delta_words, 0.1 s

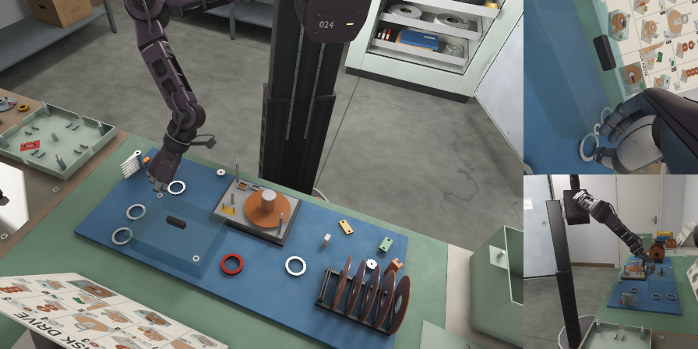R -226 678 567, -40 90 18, -21 10 -97, 13, tips 13 27 105, 20 52 105, 5 52 105, -9 34 55, -18 33 50. Base. Camera 799, 4 74 67, 100 -5 0

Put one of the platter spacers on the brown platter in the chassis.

R left 23 down 5 near 6 tipnear 6 cw 14 tipright 5 open 1t500500500i500500500m500500500r500500500l500500499 B500500500
